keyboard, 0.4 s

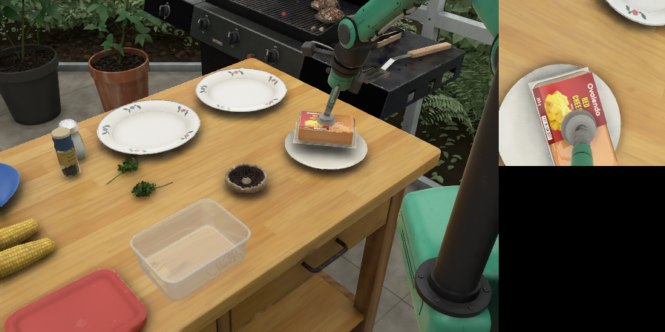R 180 659 1062, -14 95 29, 35 -23 91, 0. Camera 733, 0 60 80, 100 0 0

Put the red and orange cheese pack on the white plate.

> d2 f21 s11 z40
